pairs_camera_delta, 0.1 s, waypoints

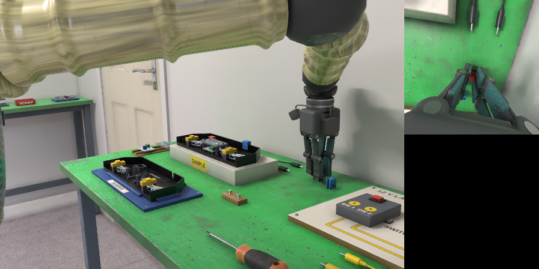R 284 81 1014, 4 97 23, 92 -13 38, 13. Camera 350, -4 -97 -22

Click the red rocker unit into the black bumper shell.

position x=-6 y=-14 z=-3 rotation rx=+0.2 ry=+0.1 rz=+0.1 grip=-13
